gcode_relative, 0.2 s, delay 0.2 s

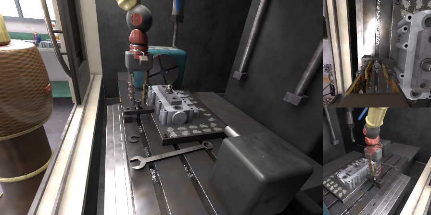R 585 -221 94, 0 0 -100, 100 7 0, 33. Camera 494 -785 359, 29 84 -47, 96 -28 8

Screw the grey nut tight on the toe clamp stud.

G91 G1 X0.4 Y-0.4 Z0.3 A-0.3 B-0.3 C7.8 S17.5
